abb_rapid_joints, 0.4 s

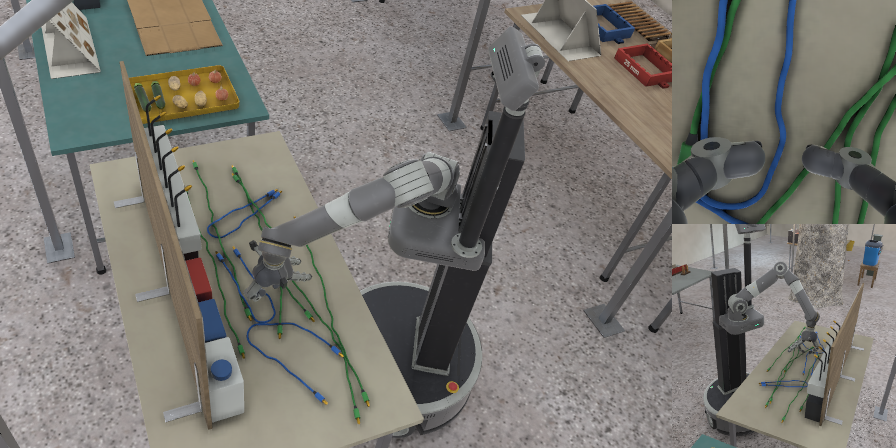R joints -78 50 -48 106 23 51 132, 487 309 836, 9 -16 -98, -68 -73 5, 27, tips 0 -26 158, 30 125 157, 0 24 160, -30 123 159. Torso joints 742. Base. Camera 231 1498 2454, 5 -68 -73, -98 -17 9
MoveAbsJ [-77.8,50.3,-47.7,105.8,23.4,50.9,132.2], vmax, fine, tool0;
g_MoveTo 26.9;
Set_thumb [0.0,-26.3,157.7];
Set_index [30.3,124.7,156.8];
Set_middle [0.0,23.9,160.2];
Set_ring [-30.3,122.9,158.7];
Set_torso [741.7];
Set_base [0.0,0.0,0.0];

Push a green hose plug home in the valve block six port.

MoveAbsJ [-75.6,53.1,-45.0,105.7,26.9,47.1,131.3], vmax, fine, tool0;
Set_thumb [0.0,-26.2,157.8];
Set_index [30.3,124.2,157.4];
Set_middle [0.0,23.5,160.7];
Set_ring [-30.3,125.2,156.7];
